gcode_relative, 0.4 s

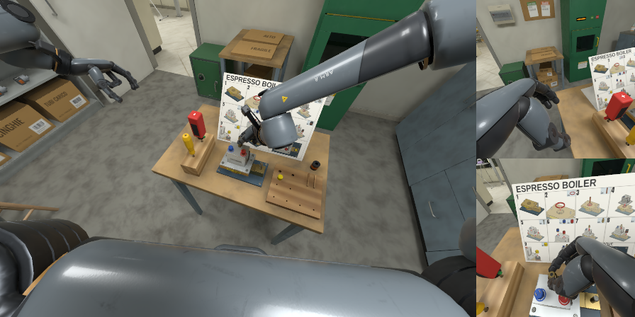R 501 28 995, 6 64 -77, 88 -39 -26, 0, tips 16 35 123, 24 57 125, 6 45 63, -14 43 56. L 577 434 1114, -10 -49 -87, -98 21 0, 61, tips 17 -8 124, 27 -85 125, 6 -86 124, -13 -40 67. Base. Head 5 56. Camera 121 7 1435, 56 5 -83, 9 -100 0

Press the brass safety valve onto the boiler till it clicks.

T1 G91 G1 X0.3 Y0.2 Z-3.6 A0.0 B0.0 C0.0 S0.0
T2 G91 G1 X0.0 Y0.0 Z0.0 A0.0 B0.0 C0.0 S60.8
